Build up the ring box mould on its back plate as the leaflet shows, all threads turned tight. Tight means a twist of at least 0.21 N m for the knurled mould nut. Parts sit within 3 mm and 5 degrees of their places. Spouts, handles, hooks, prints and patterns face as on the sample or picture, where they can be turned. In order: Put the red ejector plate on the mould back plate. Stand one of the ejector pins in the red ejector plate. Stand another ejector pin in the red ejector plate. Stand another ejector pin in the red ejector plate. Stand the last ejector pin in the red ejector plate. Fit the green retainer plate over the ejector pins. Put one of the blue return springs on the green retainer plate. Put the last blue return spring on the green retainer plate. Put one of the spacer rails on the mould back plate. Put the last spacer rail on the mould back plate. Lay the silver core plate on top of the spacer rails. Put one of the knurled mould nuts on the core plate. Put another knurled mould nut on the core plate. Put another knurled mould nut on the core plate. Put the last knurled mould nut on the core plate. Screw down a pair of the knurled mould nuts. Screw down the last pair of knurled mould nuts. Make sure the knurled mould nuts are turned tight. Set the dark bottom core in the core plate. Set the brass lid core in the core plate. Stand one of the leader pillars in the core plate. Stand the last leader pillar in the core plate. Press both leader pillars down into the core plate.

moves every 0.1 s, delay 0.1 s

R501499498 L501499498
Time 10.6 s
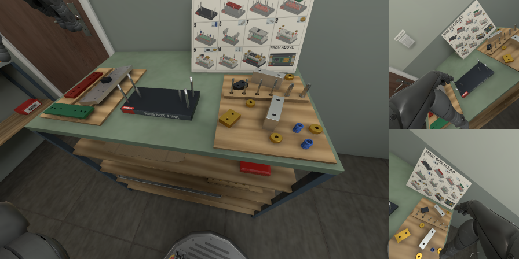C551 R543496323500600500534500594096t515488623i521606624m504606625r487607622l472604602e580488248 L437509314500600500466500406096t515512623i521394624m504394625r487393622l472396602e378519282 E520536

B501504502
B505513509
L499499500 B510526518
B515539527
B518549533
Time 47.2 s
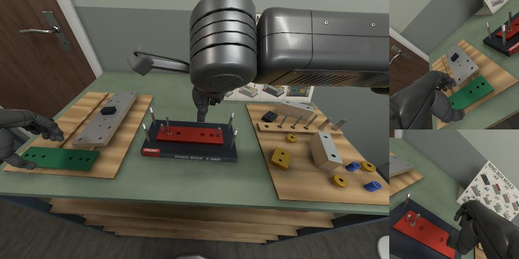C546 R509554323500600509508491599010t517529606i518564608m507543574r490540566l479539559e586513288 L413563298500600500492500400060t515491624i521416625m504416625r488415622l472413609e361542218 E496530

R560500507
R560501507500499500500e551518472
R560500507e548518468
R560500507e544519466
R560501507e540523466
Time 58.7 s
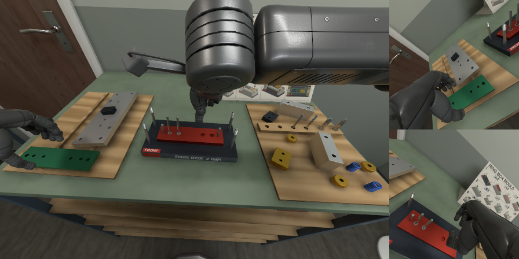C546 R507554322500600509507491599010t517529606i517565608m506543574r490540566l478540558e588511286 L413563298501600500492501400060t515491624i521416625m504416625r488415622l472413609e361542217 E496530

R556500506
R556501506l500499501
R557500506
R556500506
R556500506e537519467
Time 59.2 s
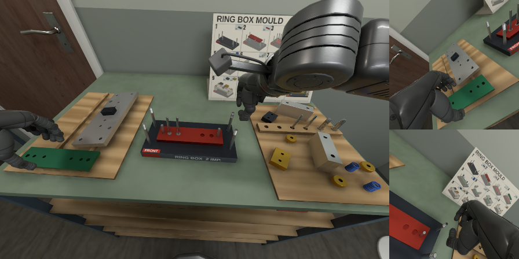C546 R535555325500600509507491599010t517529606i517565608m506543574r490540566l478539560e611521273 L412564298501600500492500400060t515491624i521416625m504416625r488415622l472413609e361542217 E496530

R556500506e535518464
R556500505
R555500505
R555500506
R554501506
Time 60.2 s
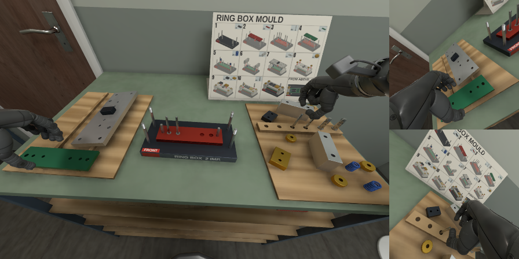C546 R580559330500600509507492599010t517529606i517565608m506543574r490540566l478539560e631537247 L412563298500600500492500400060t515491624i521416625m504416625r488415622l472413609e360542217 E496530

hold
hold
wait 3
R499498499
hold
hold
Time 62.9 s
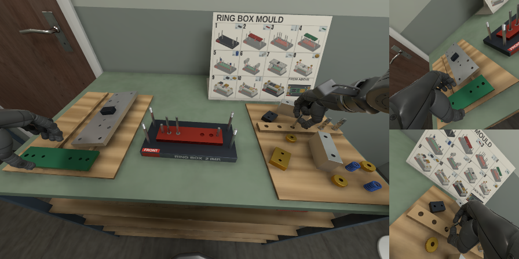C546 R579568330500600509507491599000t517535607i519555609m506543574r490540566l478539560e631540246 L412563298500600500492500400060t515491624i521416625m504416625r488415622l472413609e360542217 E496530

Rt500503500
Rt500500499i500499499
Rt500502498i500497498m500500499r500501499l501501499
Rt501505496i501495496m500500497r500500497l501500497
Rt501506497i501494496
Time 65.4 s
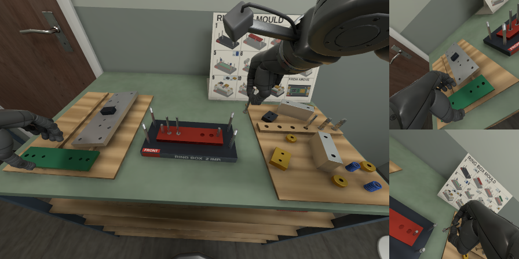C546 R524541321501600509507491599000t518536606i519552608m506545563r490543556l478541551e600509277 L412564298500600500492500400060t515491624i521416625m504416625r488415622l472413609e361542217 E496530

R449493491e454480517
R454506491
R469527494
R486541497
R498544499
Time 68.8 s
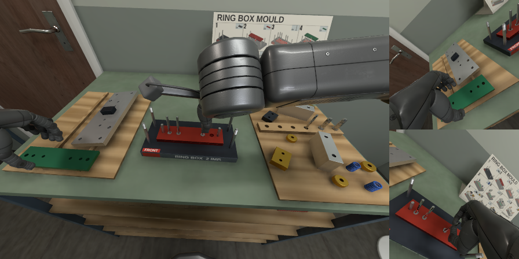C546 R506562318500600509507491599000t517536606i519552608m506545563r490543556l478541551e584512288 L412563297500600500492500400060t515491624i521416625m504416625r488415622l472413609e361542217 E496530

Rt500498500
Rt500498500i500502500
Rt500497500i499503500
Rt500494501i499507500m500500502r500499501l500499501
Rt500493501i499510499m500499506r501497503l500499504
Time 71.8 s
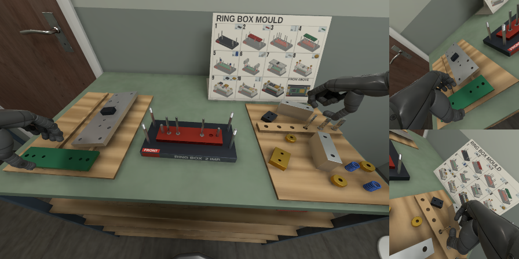C546 R590559330496600508456491589009t517530607i518565607m507544574r490540566l478539560e633542240 L412564298500600500492500400060t515491624i521416625m504416625r488415622l472413609e360542218 E496530

hold
hold
hold
R498498499
hold
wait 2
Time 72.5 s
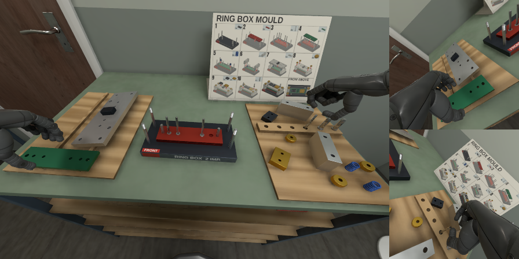C546 R589559330496600508456491589009t517530607i518565607m507544574r490540566l478539560e633542240 L412564298500600500492500400060t515491624i521416625m504416625r488415622l472413609e360542217 E496530

R500506499
R500513499
R500518499
R499516499
R499513499
R499508499
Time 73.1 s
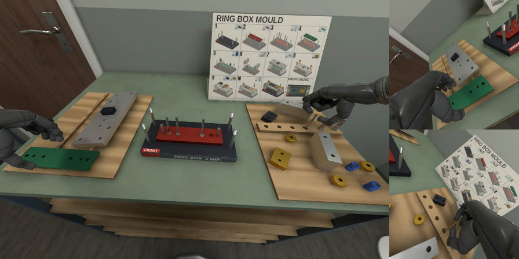C546 R589566330496600508456491589009t517530607i518565607m507544574r490540566l478539560e634544238 L412564298500600500492500400060t515491624i521416625m504416625r488415622l472413609e360542217 E496530

hold
R500500499
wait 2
R501499499t500505500i500496501
hold
Ri500495500
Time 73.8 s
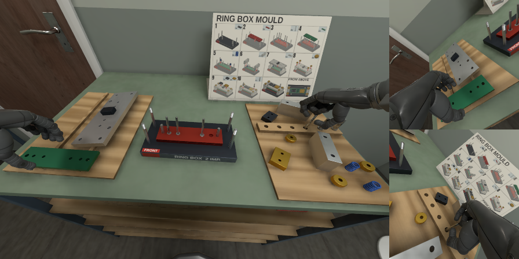C546 R589568330496600508456491589006t517532607i518563608m507544574r490540566l478539560e634544237 L412564298500600500492500400060t515491624i521416625m504416625r488415622l472413609e360542218 E496530

Ri501494500
hold
Rt500501500i500495500
Rt500502500i500495500
Rt500502500i500495500
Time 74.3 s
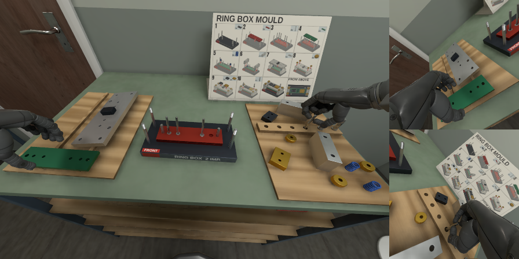C546 R589568330496600508456491589000t517535607i519556608m507544574r490540566l478539560e634544237 L412564298500600500492500400060t515491624i521416625m504416625r488415622l472413609e360542218 E496530

Rt500499499i500498499
Rt501501498i501498498m500500499
Rt501504497i501496497m500500497r500500497l501500497
Rt501507497i501495497
Rt501506497m500500497r500500497
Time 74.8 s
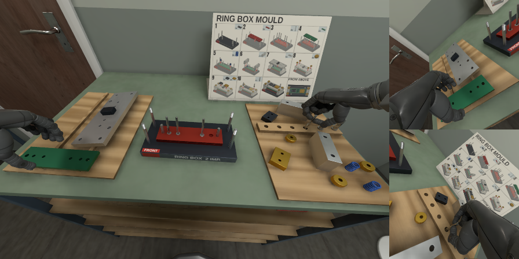C546 R589568330496600508456491589000t518536606i519553608m507544573r490540564l479539558e634544237 L412564298500600500492500400060t515491624i521416625m504416625r488415622l472413609e360542217 E496530

Rt501506497i501494497m500500497r500500497l501500497
Rm500500497
R500492499m500500497r500500497
R500481499m500500497r500501497l500500498
R496467498
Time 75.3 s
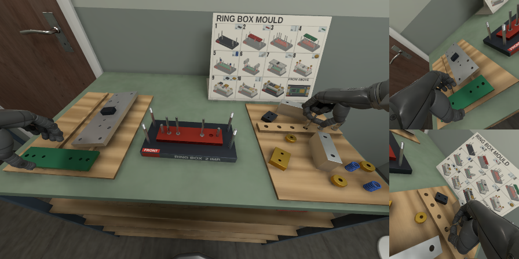C546 R589565330496600508456491589000t518536606i519553608m507544568r490540560l479539554e633544238 L412564298500600500492500400060t515491624i521416625m504416625r488415622l472413609e360542217 E496530

R488457497m500500497r500501498l500501498e496485514 Le500501500
R475458495500503500500
R461469493500508500500m500500497r500501498l500501498
R450483491499512500500
R446489491500512500500
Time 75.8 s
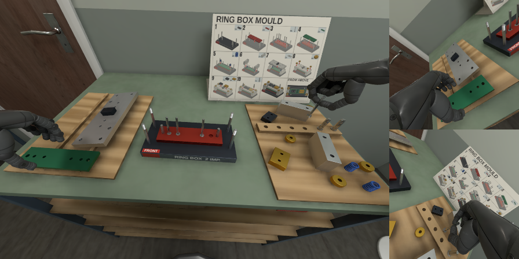C546 R578550328497600508463491592000t518536606i519553608m507544564r490541557l479540552e630537247 L412564298500600500492500400060t515491624i521416625m504416625r488415622l472413609e360542218 E496530

R444492490500511500500m500501499r499501499l500501499e486478526
R443493490500511500500
R443493489500511500500
R443493490500511501500
R444493490500511501500e465468535
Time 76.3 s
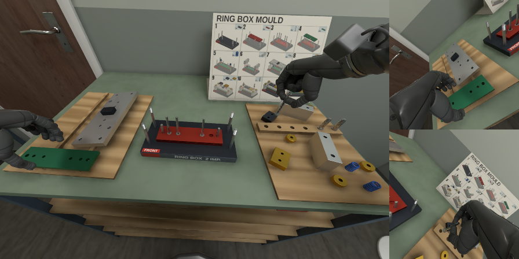C546 R550546324499600509481491598000t518536606i519553608m507545563r490542556l478542551e620524263 L412564298500600500492500400060t515491624i521416625m504416625r488415622l472413609e361542218 E496530

R444493490500511501500e458465534
R443494489500512500500
R444495490500512500500
R450504491500511500500
R459519492500508501500
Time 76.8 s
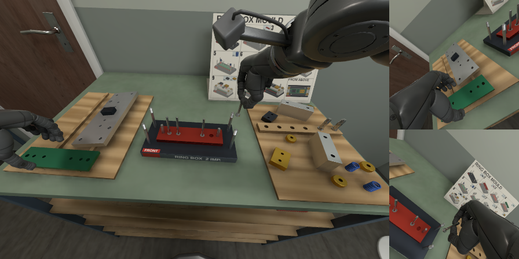C546 R522544319501600509501491600000t518536606i519553608m507545563r490542556l478542551e597508279 L412564298500600500492500400060t515491624i521416625m504416625r488415622l472413609e361542218 E496530

R474531494500504501500e473500517
R488534497e487506511
R498528499
R501519499
R501510499
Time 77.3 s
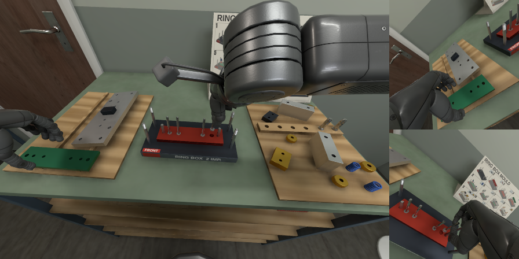C546 R512558318501600509506491599000t518536606i519553608m507545563r490542556l478542551e590510285 L412564298500600500492500400060t515491624i521416625m504416625r488415622l472413609e361542218 E496530

hold
R501499499500501500500
hold
hold
hold
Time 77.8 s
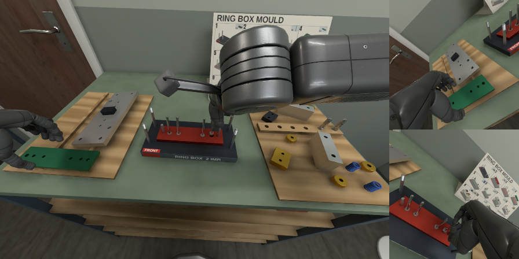C546 R512559318501600509507491599000t518536606i519553608m507545563r490542556l478542551e590511285 L412564298500600500492500400060t515491624i521416625m504416625r488415622l472413609e361542217 E496530

hold
R502499499
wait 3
R501501500
R501503500
R501504499
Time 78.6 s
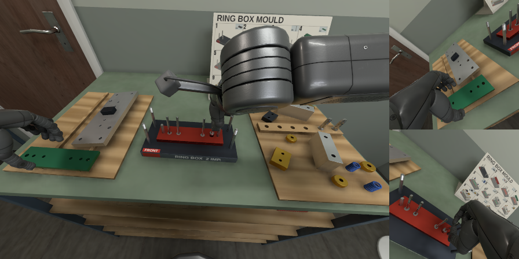C546 R512560318501600509507491599000t518536606i519553608m507545563r490542556l478542551e590511285 L412564298500600500492500400060t515491624i521416625m504416625r488415622l472413609e361542218 E496530

R501503499
R501502499
R501501499
R501502499
hold
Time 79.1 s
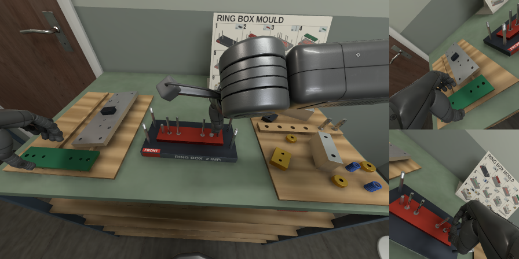C546 R512562318501600509507491599000t518536606i519553608m507545563r490542556l478542551e590512286 L412564298500600500492500400060t515491624i521416625m504416625r488415622l472413609e361542218 E496530

R501501499
hold
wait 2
Rt500503499i501497498 L501505499
Rt499500500i500499500 L501511499500499500500
R501500499t500499500i500501500 L502515499
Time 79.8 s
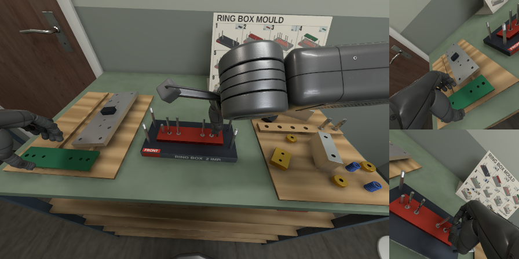C546 R512562318501600509507491599000t518536606i519553608m507545563r490542556l478542551e590512286 L412565298500600500492500400060t515491624i521416625m504416625r488415622l472413609e361543217 E496530

Rt500498500i499502500 L502513499
Rt501498500i500503500 L502510499
Rt501497501i500503500 L501506499
Rt500493500i499510500m500499504r500500503l500499503 L501503499
R501497500t500495500m500499506r500499503
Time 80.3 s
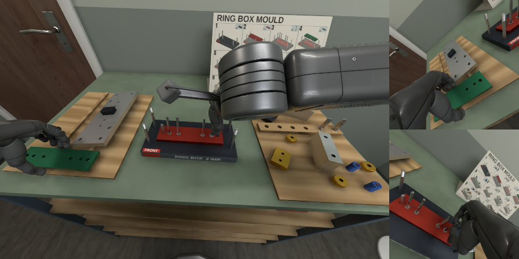C546 R512563318501600509507491599005t518531607i519558608m507545563r490542556l478541551e590512286 L413571298501600500493500400060t515491624i521416625m504416625r488415622l472413609e361544215 E496530

R501486500t500498500m499500507r500498507l501498506
R501475499m499500506l500499504
R501468498t500501500m500500505l500500503
R501470498m500499504r500500502l500500502e499486492
R501480499m500500502r500500502
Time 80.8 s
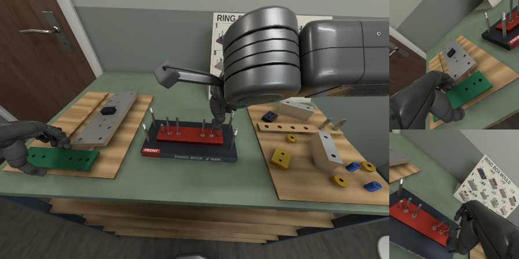C546 R512553318501600509507491599010t518529607i518565608m506544572r490540563l478540557e590508283 L413571297501600500493500400060t515491624i521416625m504415625r488415622l472413609e361544215 E496530

Rm500500501r500500502
Rr500500502l501500501
Rl501500501
hold
hold
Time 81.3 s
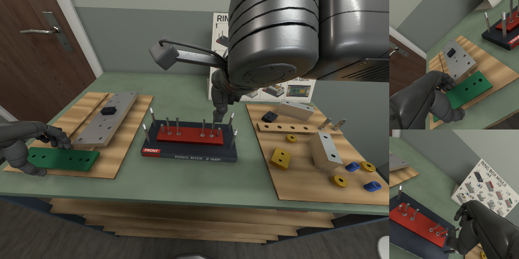C546 R512550318501600509507491599010t518529606i518565608m506543574r490540566l479539559e590507283 L413571298501600500493500400060t515491624i521416625m504415625r488415622l472413609e361544216 E496530

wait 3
L501500498
L501502498
L501504498
L501505498
hold
hold
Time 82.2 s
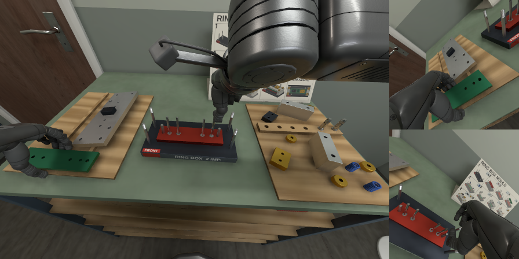C546 R512550318501600509507491599010t518529606i518565608m506543574r490540566l479539559e590507283 L413573297501600500493500400060t515491624i521415625m504415625r488415622l472413609e361545214 E496530

hold
Lt500495500i500506500m500505500r500506500l500506500
Li500511500m500511500r500510500
Lt500495500i500502500m500506500r500505500l500505500
Lt500501500i500496500m500505500r500505500l500505500
Lt500492500i500503500m500499500
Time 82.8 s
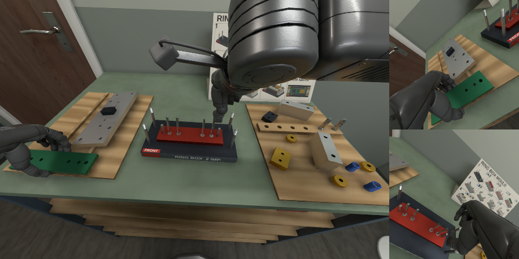C546 R512550318501600509507491599010t518529606i518565608m506543574r490540566l479539559e590507283 L413573297501600500493500400053t515488625i521419626m504421625r488421622l472420609e361545214 E496530

Lt501483498i499510499m500502499r500504500
Lt501476496i499514498m500504499r500502500
Lm500505499l500501500
Lt501477496i500513498m500507499r500503499l500503500
hold
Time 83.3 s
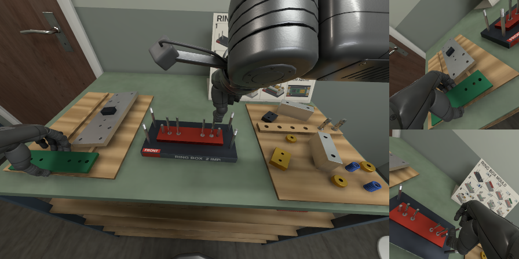C546 R512550318501600509507491599010t518529606i518565608m506543574r490540566l479539559e590507283 L413573297500600501493501400049t516485624i521421625m504421625r487422622l472424609e361545215 E496530

Lt500478496
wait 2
Rt500499501i500501502m500500501
Rt500493509i499509511m499501512
Rt501480517i500524517m498513534
Rt501467516i503533514m499544548
Rt499467508i506529505m501558538
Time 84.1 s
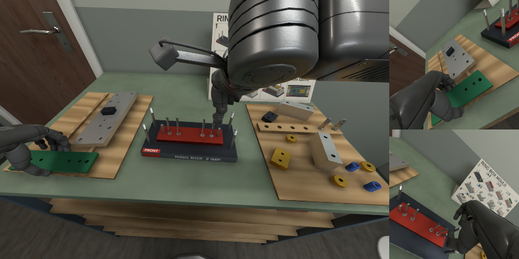C546 R512550318501600509507491599033t519517620i517582623m505548598r490540566l479539559e590507283 L413573297501600500493500400049t516485625i521422625m504422625r487422621l472426609e361545214 E496530

Rt497478500i506515499m502547517
Rt497490498i504506498m502526501
hold
hold
R502498499t499504501i500502499m500499500
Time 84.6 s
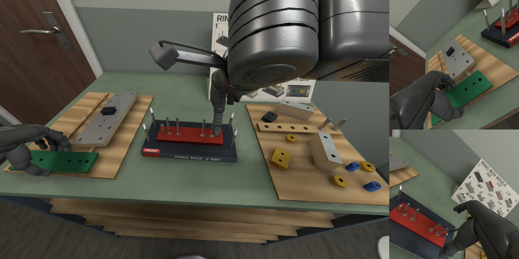C546 R512550318501600509507491599096t515488623i523602626m507606625r490540566l479539559e590507283 L413573297501600500493500400049t516485625i521422625m504422625r487422621l472426609e361545215 E496530

R507492498t500510501i500497500m500493500 L501497499t499478495
R515487496t500512501i500491499m500487500 L501493499
R530490492t500513500m500488500 L502484499
R544498488499500500500t500511500i501496498m500487500 L502474500
R553506486498500500500t499512500i501494499m500488500 L503461500
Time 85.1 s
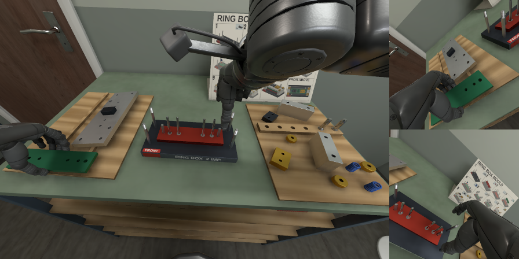C546 R520547316501600509507491599074t515503624i523592625m507593625r490540566l479539559e600509277 L413570297501600500493500400049t515485624i521422625m504422625r487422621l472426609e361543216 E496530

R554509486498500500500t500514500i500489500m500488500e547522469 L506453501e503482518
R554510486498500500500t500512500i500487500m500488500e546525464 L519453504e504473528
R553509486t500510500i500487500m500488500e543527461 L534461508
R554509486498500500500t500508500i500488500m500490500 L549477511
R554509486498500500500t500501500i500499500m500499500 L556489513500501501500
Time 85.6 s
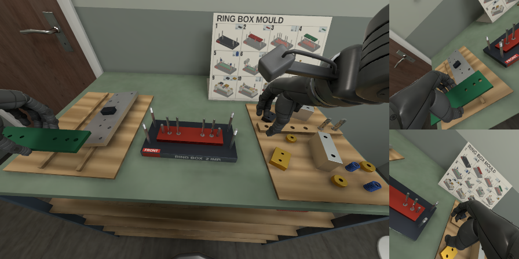C546 R546552309500600506507494600040t515520625i524576625m507574625r490540566l479539559e622522259 L422550300501600500493500400049t514485624i521422625m504422625r487422621l472426609e364531231 E496530

R554509485498500500500t501506499i499497500m500497500r500500498l500500499 L559496514
R553509485t500502500i500497500r501500500l500500501 L559497514500501500500e528469547
R552509486499500500500t500502500i500497500m500498500r500501500 L558497514
R553509486498500500500t500506499i500496499m500496499r500500499l500500499 L558497514
R553509486t500501500i500499500m500499500r500500501l501500500 L558498514500501499500
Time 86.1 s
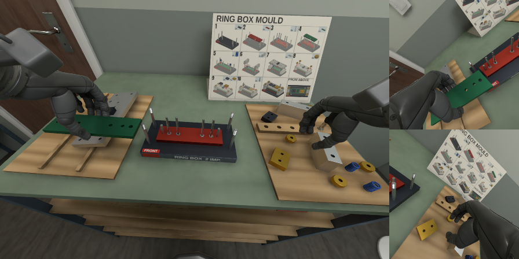C546 R573557302500600503507497600031t515524624i524571625m506570625r490540566l479539560e634542235 L451549307500600500492500400048t514485624i521422625m504422625r487422621l472426609e379517255 E496530

R552509486498500499500t500504499i500498500m500498500r500500499l500500499 L557498514e543479538
R550509486t500497501i500500501m500501501r500500501l500500501 L556497514e545480534
R547510487498500500500 L556497513e549482532
R535513490499500500500m500501500e497523472 L554496513501501500500e548486528
R521515493 L550498512e546490524
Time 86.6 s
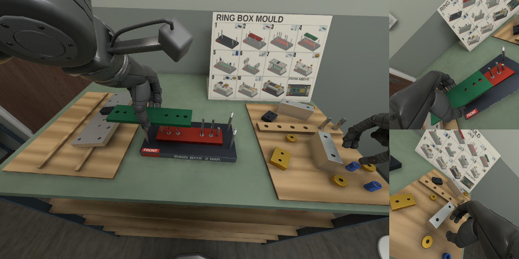C546 R598562295499600500507500600029t515525625i524569626m507569626r490540566l478539559e634556215 L480548314500600500491500400048t514485624i521422625m504422625r487422621l472426609e402507272 E496530

R508510497 L540502510500501499500e538495518
L529504507
L515507503
L506506501
R499498498 L501504499
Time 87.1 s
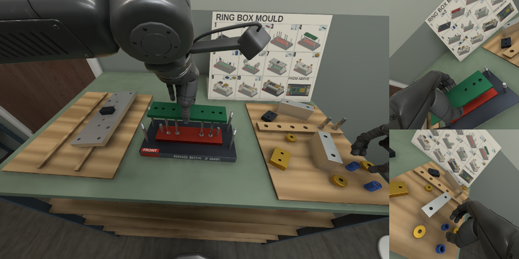C546 R601566294500600500507500600029t515525625i524569626m507569625r490540566l478539560e634558212 L495550318500600499490499401048t514485624i521422625m504422625r487422621l472426609e414506278 E496530

hold
hold
hold
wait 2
R498499499 L497499499
hold
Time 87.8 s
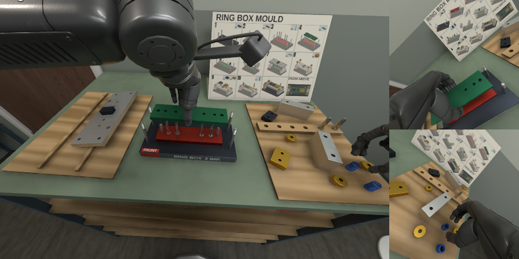C546 R601566294500600500507500600029t515525625i524569626m507569625r490540566l478539560e634558212 L496551318501600500490500401048t514485624i521422625m504422625r487422621l472426609e414506278 E496530

hold
R498498499
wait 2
L499499498501499500500
L500501498
L500501498501499499500
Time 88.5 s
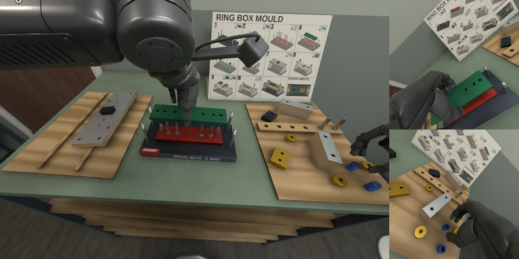C546 R601566294500600500507500600029t515525625i524569626m507569625r490540566l478539560e634558212 L495551318501600500490500400048t514485624i521422625m504422625r487422621l472426609e414506278 E496530

hold
L499499499
L499500499
L499501499
L499502499
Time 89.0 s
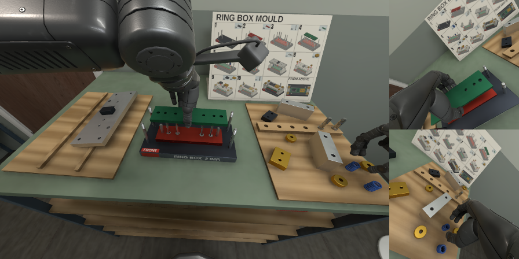C546 R601566294500600500507500600029t515525625i524569626m507569625r490540566l478539560e634558212 L496552318502600501491501400048t514485624i521422625m504422625r487422621l472426609e414507278 E496530

L499502499
L499502499t501478496m500508498r501503500
hold
hold
hold
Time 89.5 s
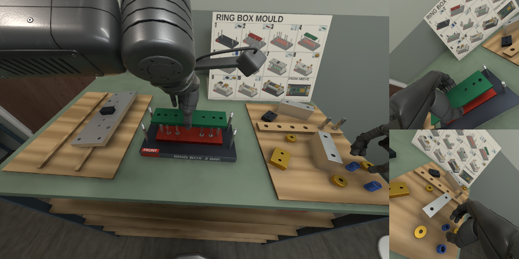C546 R601566294500600500507500600029t515525625i524569626m507569625r490540566l478539560e634558212 L496554318502600501491501400048t515485624i521422625m504422625r488422622l472426609e414507279 E496530

L499503499
L499507499
L499511499501500501500
L499510499
L499509499
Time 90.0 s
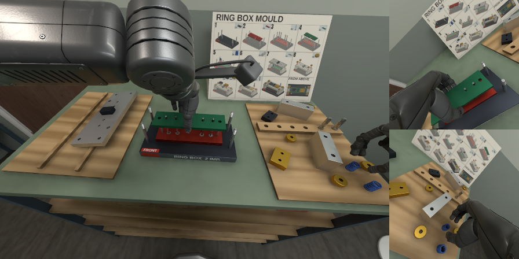C546 R601566294500600500507500600029t515525625i524569626m507569625r490540566l478539560e634558212 L496558318501600502491502400048t515485624i521422625m504422625r488422622l472426609e414509280 E496530

L499508498
L499506499
L499505499
L499502499
hold
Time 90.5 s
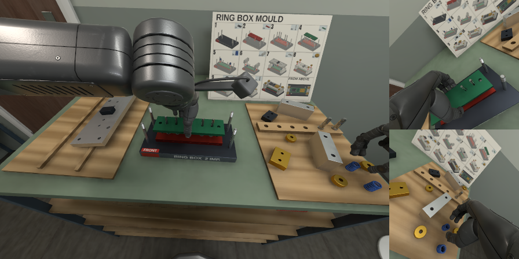C546 R601566294500600500507500600029t515525625i524569626m507569625r490540566l478539560e634558212 L495562318501600502491502400048t515485624i521422625m504422625r488422622l472426609e414511281 E496530

hold
L499503499
L499507499
L499510499e500503502
L499510499e501503502
L499509499e501503502
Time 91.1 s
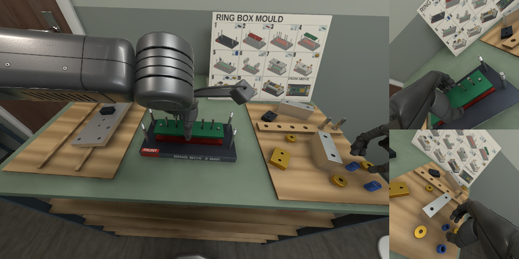C546 R601566294500600500507500600029t515525625i524569626m507569625r490540566l478539560e634558212 L495566318501600502491502400048t515485624i521422625m504422625r488422622l472426609e414512281 E496530

L499508499e501503502
L499505499
L499504498
hold
hold
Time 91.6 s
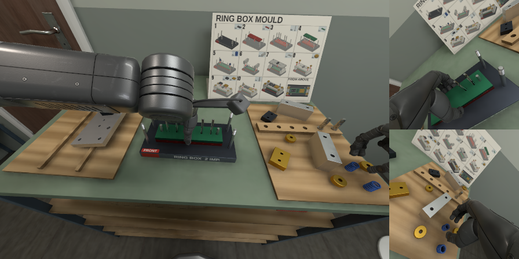C546 R601566294500600500507500600029t515525625i524569626m507569625r490540566l478539560e634558212 L495569318501600502491502400048t515485624i521422625m504422625r488422622l472426609e414513282 E496530

hold
L499498499
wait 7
R497506499 L499499499t500484498i500509499m501505499r500502500
R495513499 Lt500495500i500503500m500502500r500501500
R496515499 Lt500501500i500499500m500499500r500499500l500499500
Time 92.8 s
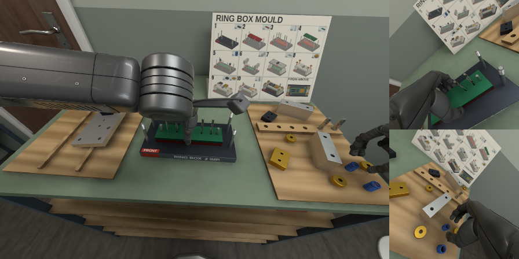C546 R600569294500600500507500600029t515525625i524569626m507569625r490540566l478539560e634559211 L495569318501600502491502400049t515486624i521421625m504421625r488421622l472426609e414513282 E496530

R498512499 Lt500501500i500499500m500499500r500498500l500498500
Lt500501500i500498500m500498500r500498500l500497500
R499501499 Lt500502500i500498500m500497500r500497500l500497500
Lt500506500i500494500m500494500r500494500l500492500
L499498499r500494500l501491501
